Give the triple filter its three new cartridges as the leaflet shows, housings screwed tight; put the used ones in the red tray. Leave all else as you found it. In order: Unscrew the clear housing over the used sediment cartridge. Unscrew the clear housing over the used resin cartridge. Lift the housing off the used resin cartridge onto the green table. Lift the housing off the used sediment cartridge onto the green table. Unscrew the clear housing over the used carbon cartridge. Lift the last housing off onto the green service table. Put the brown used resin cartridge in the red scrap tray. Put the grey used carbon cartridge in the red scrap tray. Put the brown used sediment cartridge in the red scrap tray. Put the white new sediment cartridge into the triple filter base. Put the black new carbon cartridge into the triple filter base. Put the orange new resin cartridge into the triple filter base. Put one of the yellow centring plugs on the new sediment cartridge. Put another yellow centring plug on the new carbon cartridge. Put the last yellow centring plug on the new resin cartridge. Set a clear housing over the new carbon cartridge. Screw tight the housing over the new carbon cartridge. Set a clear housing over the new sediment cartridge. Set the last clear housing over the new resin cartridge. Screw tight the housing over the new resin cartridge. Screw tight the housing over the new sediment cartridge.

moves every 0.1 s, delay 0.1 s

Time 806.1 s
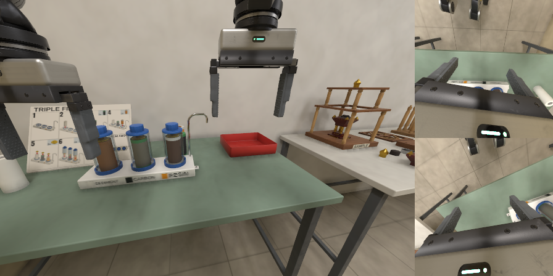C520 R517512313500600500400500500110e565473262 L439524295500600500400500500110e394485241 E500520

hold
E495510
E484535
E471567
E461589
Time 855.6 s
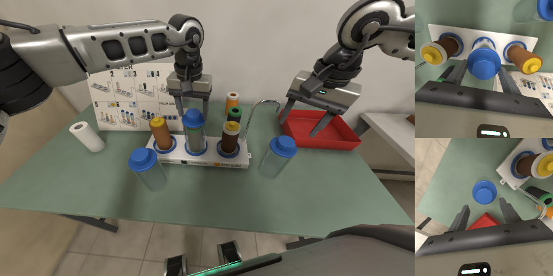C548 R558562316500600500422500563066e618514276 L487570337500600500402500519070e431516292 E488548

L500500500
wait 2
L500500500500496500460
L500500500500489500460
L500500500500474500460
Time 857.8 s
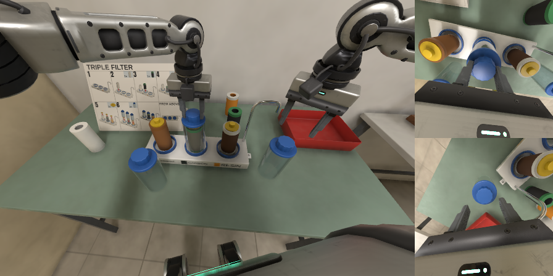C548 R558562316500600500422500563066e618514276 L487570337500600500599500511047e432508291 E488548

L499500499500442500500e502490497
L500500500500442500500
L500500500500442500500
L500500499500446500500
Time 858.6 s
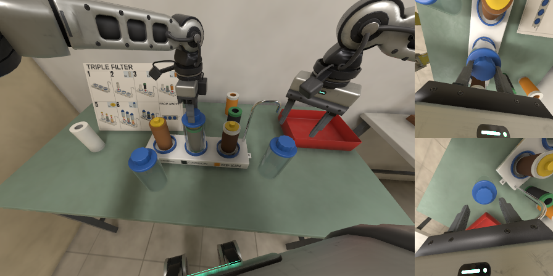C548 R558562316500600500422500563066e618514276 L487570337500600500507500600047e435502289 E488548

hold
hold
L500500500500505500514
L500500500500512500500
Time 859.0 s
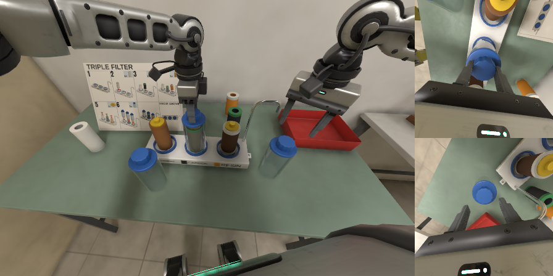C548 R558562316500600500422500563066e618514276 L487570337500600500509500600061e435502289 E488548

L499500500500526500500
L499500500500540500500
L500500500500550500500
L501500500500556500500
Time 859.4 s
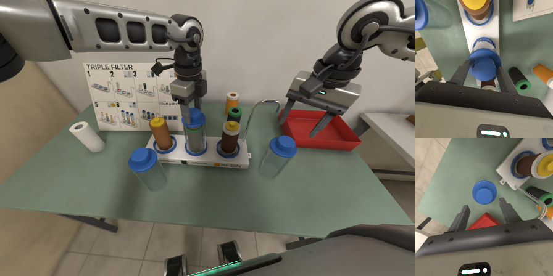C548 R558562316500600500422500563066e618514276 L487570337500600500560500580061e434505290 E488548

L500500500500558500500
L500500500500558500500
L500500500500558500500
L500500500500558500500
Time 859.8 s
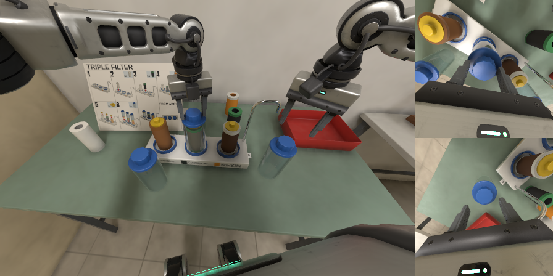C548 R558562316500600500422500563066e618514276 L487570337500600500600500505061e433508291 E488548

L500500500500558500500e498503500
L500500500500558500500
L500500500500558500500
L500500500500558500500
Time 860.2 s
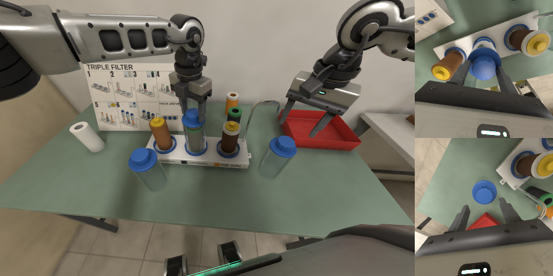C548 R558562316500600500422500563066e618514276 L487570337500600500567500426061e432510291 E488548

L500500500500558500500
L500500500500558500500
L500500500500558500500
L500500500500557500500
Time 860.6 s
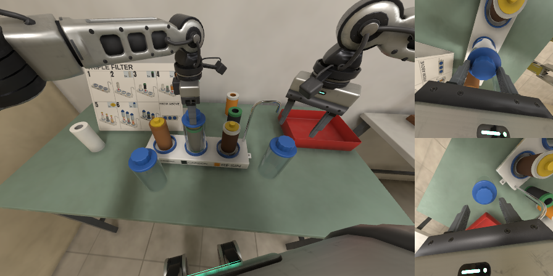C548 R558562316500600500422500563066e618514276 L487570337500600500485500401061e431513292 E488548

L500501500499557500500
L500500500500558500500
L500500500500558500500
L500500500500557500500
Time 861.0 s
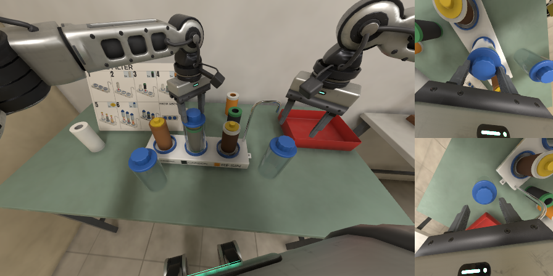C548 R558562316500600500422500563066e618514276 L487570337500600500414500448061e431515292 E488548

L500501500500554500500
L500500500500547500500
L500500500500532500500
L500500500500517500500
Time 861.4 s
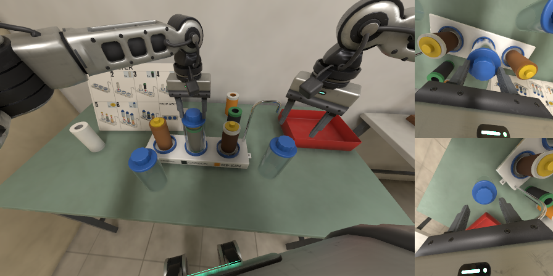C548 R558562316500600500422500563066e618514276 L487570337500600500401500513061e430517292 E488548

L500500500500507500500
hold
hold
L500500500500495500460
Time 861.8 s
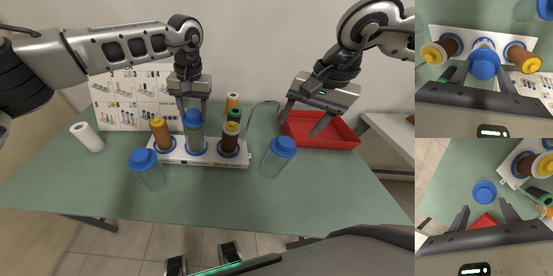C548 R558562316500600500422500563066e618514276 L487570337500600500402500520061e430517292 E488548

L500500500500489500460
L499500500500474501460e501494499
L499500500500459501490
L499500500500449500490
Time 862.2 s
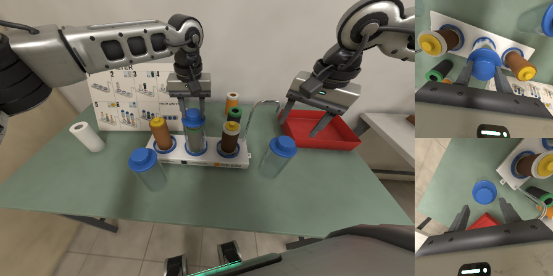C548 R558562316500600500422500563066e618514276 L487569337500600500402501482046e431515292 E488548

L499500500500444500490
L499500500499442500500
L499500500499442500500
L499500500500442500500
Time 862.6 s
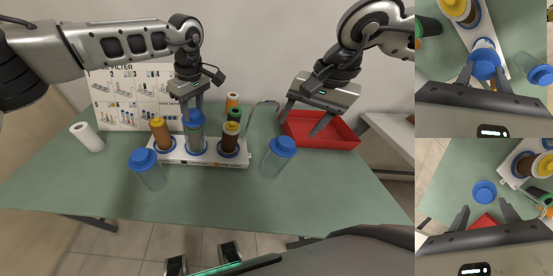C548 R558562316500600500422500563066e618514276 L487569337500600500450500413046e431514292 E488548

L499500500500442501500
L499500500500442500500
L498500499500442500500
L498500499499442500500e502491499
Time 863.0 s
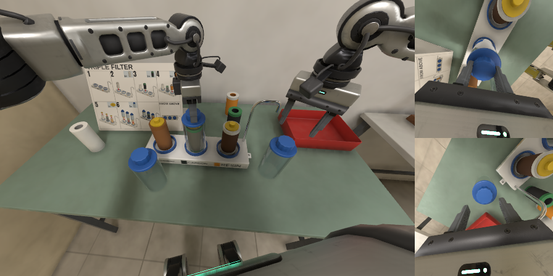C548 R558562316500600500422500563066e618514276 L487569337500600501535500406046e431512291 E488548

L499500499499442500500
L499500499499442500500
L499500499499442500500
L499500499499442500500
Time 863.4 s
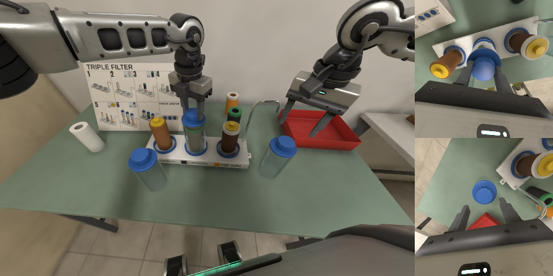C548 R558562316500600500422500563066e618514276 L487569338500600501595500467046e432508291 E488548

L499500499499442500500
L499500499499442500500
L499500499500442500500
L499500499500442499500
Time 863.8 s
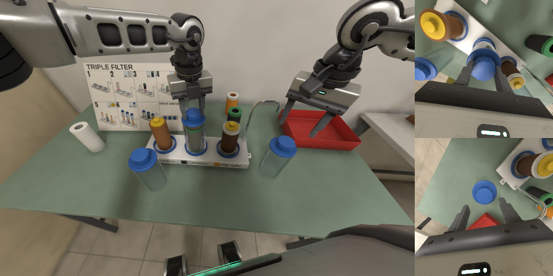C548 R558562316500600500422500563066e618514276 L487569338500600500585500552046e433506290 E488548

L500500499500443499500
L500500499500446499500
L500500499500453499500
L500500499500468500500
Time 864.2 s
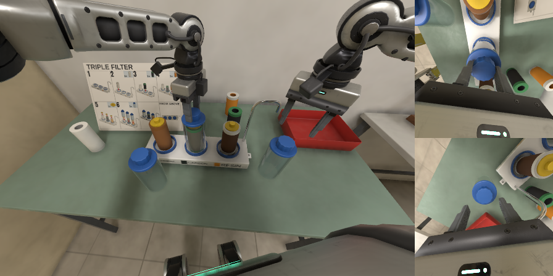C548 R558562316500600500422500563066e618514276 L487569337500600500521500598046e434503289 E488548

L500500499500483500500
L500500499500493500500
hold
hold
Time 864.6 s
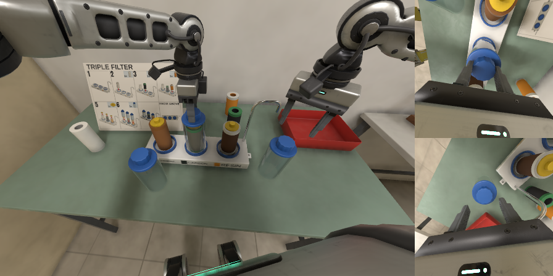C548 R558562316500600500422500563066e618514276 L487569337500600500506500600046e434503289 E488548

L500500499500505500514
L500500499500512500500
L500500500500526500500
L500500500500541500500
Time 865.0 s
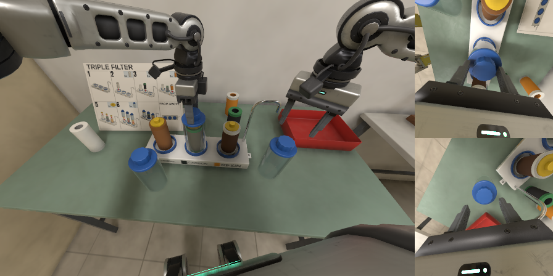C548 R558562316500600500422500563066e618514276 L487569337500600500526501597060e434503290 E488548

L500500500500551500500e497503500
L500500500500556500500
L500500500500557500500
L500500500500558499500
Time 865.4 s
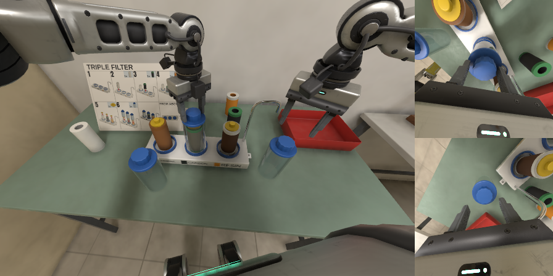C548 R558562316500600500422500563066e618514276 L487569337500600500588500547060e433506290 E488548

L500500500500558500500
L500500500500558500500
L500500500500558500500
L499500500500558500500
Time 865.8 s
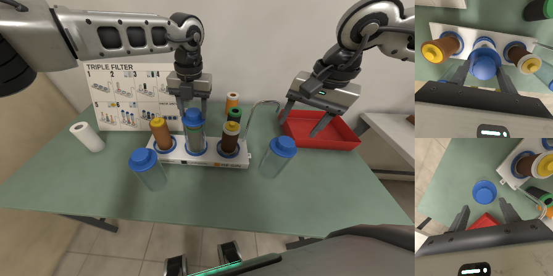C548 R558562316500600500422500563066e618514276 L487569337500600500592500462060e432509291 E488548

L500500500500558500500
L500500500500558500500
L500501500500558500500
L501500501500558500500
